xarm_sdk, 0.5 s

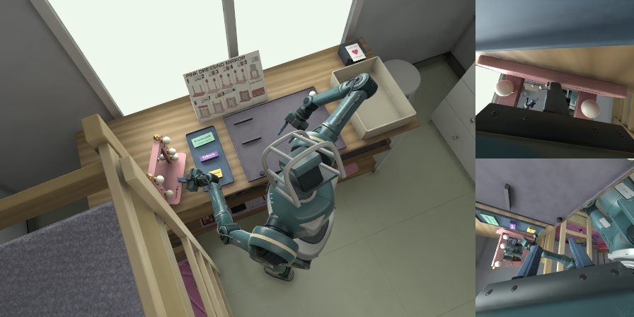R 215 -355 171, 31 71 -63, -95 16 -27, 54. L 632 27 37, 84 17 -51, -21 98 -3, 0. Base. Camera -21 467 1800, 22 -35 -91, -90 -43 -6
right.set_servo_cartesian([215.2, -355.1, 170.8, -156.6, 46.3, -82.5])
right.set_gripper_position(419)
left.set_servo_cartesian([631.9, 27.0, 36.6, -176.8, 59.0, -164.9])
left.set_gripper_position(0)
base.move(0.0, 0.0, 0.0)

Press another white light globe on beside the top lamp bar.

right.set_servo_cartesian([123.3, -400.7, 105.6, -175.9, 45.9, -108.8])
left.set_servo_cartesian([627.1, 35.2, 6.1, -178.8, 55.1, -165.8])
left.set_gripper_position(3)
base.move(-0.2, 0.0, 0.0)
